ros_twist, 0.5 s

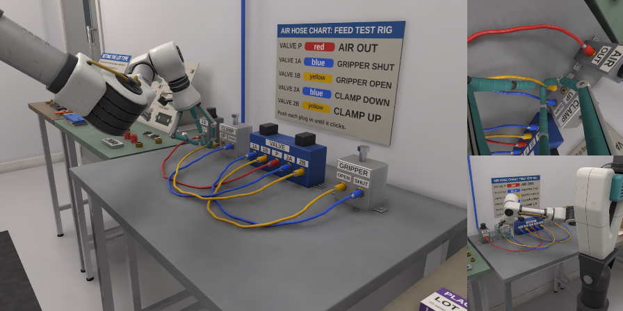R 732 -176 894, 39 -10 -92, 88 -24 40, 15, tips 0 -27 168, 8 -1 195, -8 -1 195. Base. Camera -113 -937 1227, 75 58 -31, 61 -79 -1

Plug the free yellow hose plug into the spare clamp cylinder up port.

twist: {linear: {x: 0.068, y: -0.016, z: 0.002}, angular: {x: 0.00, y: 0.00, z: -0.02}}
gripper: {position: 0.023}
thumb: {thumb_x: 0.000, thumb_y: 0.000, thumb_z: 0.000}
index: {index_x: 0.000, index_y: 0.000, index_z: 0.000}
middle: {middle_x: 0.000, middle_y: 0.000, middle_z: 0.000}
cmd_vel: {linear: {x: 0.000, y: 0.000}, angular: {z: 0.000}}
